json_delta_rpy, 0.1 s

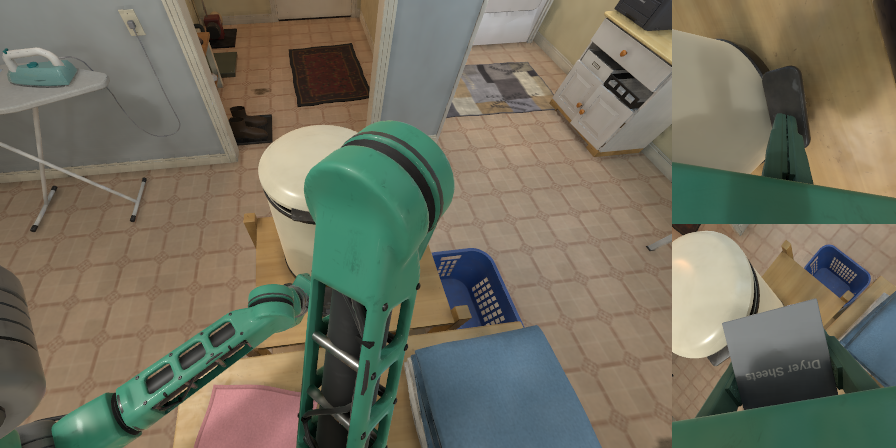R 406 229 399, 34 30 -89, 54 -84 -8, 73. L 330 325 20, 46 23 -86, -78 -35 -52, 0. Base. Camera 235 61 774, 28 47 -84, 86 -51 0

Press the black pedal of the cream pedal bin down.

{"right": {"grip": 0.66}, "left": {"position": {"x": 0.0, "y": 0.0, "z": -4.3}}}
